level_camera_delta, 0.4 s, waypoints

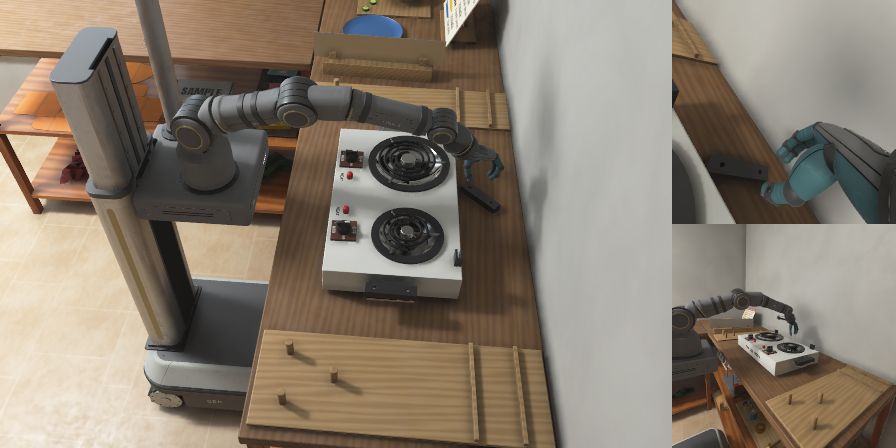R 345 1035 1088, 9 100 1, 98 -9 16, 37, tips 13 14 104, 18 64 105, 4 64 106. Base. Camera 1140, 0 74 67, 100 0 0

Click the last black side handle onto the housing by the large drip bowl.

R516552521501495499501t500499500i500500500m500500500 B500500500
